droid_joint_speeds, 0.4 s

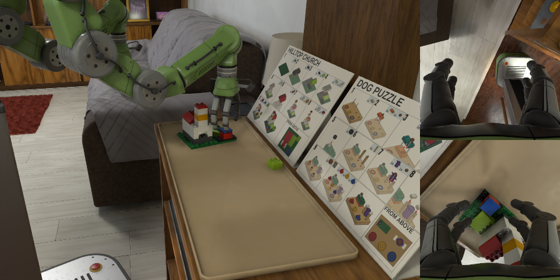R joints -8 12 28 71 124 144 -83, 549 -129 73, 1 2 -100, -82 -57 -2, 72, tips 19 -43 145, 18 45 146, -18 45 146, -18 -45 146. L joints 22 -35 77 73 65 -154 134, 392 321 122, 0 0 -100, 0 -100 0, 126, tips 18 74 147, 18 -74 147, -18 -74 147, -18 74 147. Torso joints 689. Base. Camera -147 -1058 523, 52 75 -41, 83 -56 0

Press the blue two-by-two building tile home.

[0.01, -0.31, 0.20, 0.18, -0.15, 0.17, -0.15, 0.42, 0.000, -0.002, 0.001, 0.000, 0.000, 0.000, 0.000, 0.000, 0.000, 0.000, 0.000, 0.000, 0.00, -0.01, 0.00, 0.00, 0.00, 0.00, 0.00, 0.00, 0.000, 0.000, 0.000, 0.000, 0.000, 0.000, 0.000, 0.000, 0.000, 0.000, 0.000, 0.000, 0.000, 0.000, 0.000, 0.000]
